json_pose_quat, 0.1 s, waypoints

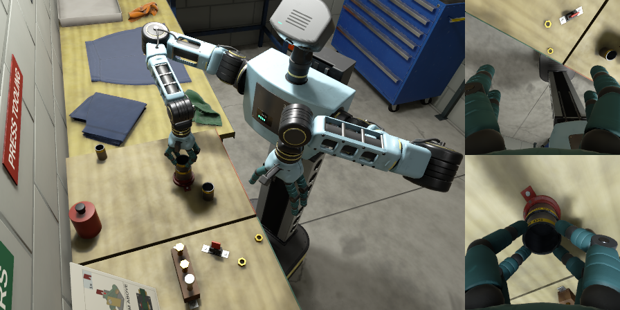R 334 -209 968, 0 0 -100, -50 87 0, 31, tips 19 -25 130, 19 22 130, -19 22 130, -19 -23 130. L 368 185 1193, 0 0 -100, 0 -100 0, 112, tips 19 66 131, 19 -66 131, -19 -66 131, -19 66 131. Base. Camera 860 409 1878, -54 -41 -74, -67 74 7
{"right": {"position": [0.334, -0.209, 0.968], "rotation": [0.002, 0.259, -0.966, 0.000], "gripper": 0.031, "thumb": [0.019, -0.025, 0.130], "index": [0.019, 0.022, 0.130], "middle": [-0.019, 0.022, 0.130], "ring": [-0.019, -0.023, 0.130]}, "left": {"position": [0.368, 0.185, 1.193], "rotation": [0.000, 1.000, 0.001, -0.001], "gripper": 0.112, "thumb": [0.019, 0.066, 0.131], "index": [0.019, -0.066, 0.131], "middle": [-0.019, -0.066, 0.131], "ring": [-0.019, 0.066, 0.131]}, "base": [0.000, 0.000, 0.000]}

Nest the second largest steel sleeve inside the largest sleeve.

{"right": {"position": [0.334, -0.209, 0.946], "rotation": [0.001, 0.256, -0.967, 0.001], "gripper": 0.016, "thumb": [0.018, -0.008, 0.124], "index": [0.019, -0.005, 0.117], "middle": [-0.019, -0.004, 0.118], "ring": [-0.019, 0.005, 0.118]}}
